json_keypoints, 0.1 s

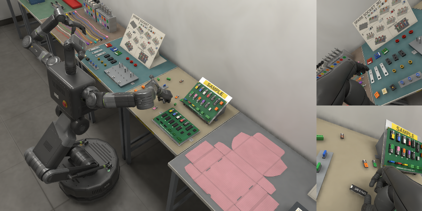R 498 -358 29, 10 15 -98, 85 -53 0, 10, tips 17 29 107, 18 65 108, 6 43 74, -10 41 66, -21 40 59. L 360 431 237, 0 0 -100, -100 0 0, 96, tips 15 12 123, 21 -106 124, 4 -106 125, -13 -107 122, -28 -104 102. Base. Camera -560 -1250 1346, 53 47 -70, 70 -71 5
{"right": {"points": [486.7, -376.0, 147.3, 485.9, -350.3, 29.1, 511.1, -366.0, 29.3], "thumb": [17.3, 29.2, 106.5], "index": [17.7, 64.6, 107.6], "middle": [6.4, 43.3, 74.0], "ring": [-9.8, 40.5, 65.8], "little": [-21.4, 39.6, 58.6]}, "left": {"points": [359.5, 431.1, 357.4, 301.7, 430.9, 237.3, 417.7, 431.1, 237.5], "thumb": [15.1, 12.0, 123.1], "index": [21.1, -105.7, 124.2], "middle": [4.0, -106.2, 125.3], "ring": [-12.5, -106.9, 121.5], "little": [-28.1, -104.4, 102.2]}, "base": [0.0, 0.0, 0.000]}

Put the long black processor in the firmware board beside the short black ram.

{"right": {"points": [496.9, -360.4, 149.2, 486.7, -347.1, 29.3, 513.4, -362.9, 29.3], "thumb": [17.3, 28.2, 106.5], "index": [17.7, 65.6, 107.6], "middle": [6.4, 43.7, 73.5], "ring": [-9.8, 40.6, 66.0], "little": [-20.8, 39.7, 59.0]}, "left": {"points": [359.9, 431.6, 357.1, 302.0, 431.4, 237.0, 418.0, 431.6, 237.1]}}
